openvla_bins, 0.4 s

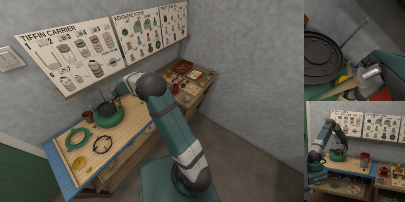R -268 -2 859, -1 63 77, -64 -60 48, 28, tips 15 17 124, 15 77 125, 6 43 75. Base. Camera 773, 0 -66 -75

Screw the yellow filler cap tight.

127 130 127 129 128 118 76 128 128 128 128 128 128 128 128 128 128 128 128
